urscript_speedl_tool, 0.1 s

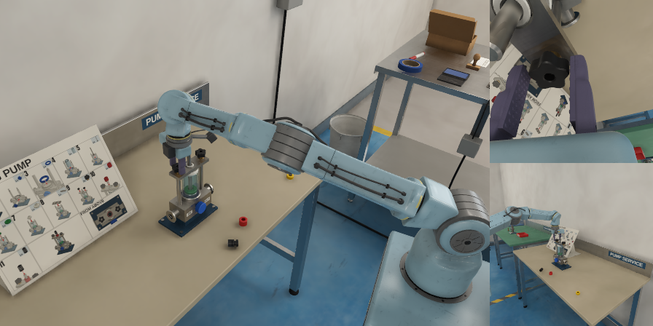R -139 742 968, 1 100 -1, 61 -2 -79, 38. Base. Camera 1752, 3 59 80, 100 -5 0

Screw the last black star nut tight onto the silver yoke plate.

speedl(in_tool([0.033, -0.007, 0.001, 0.06, -0.02, -1.79]), a=5)
rq_move(119)
set_base([0.000, 0.000, 0.00])
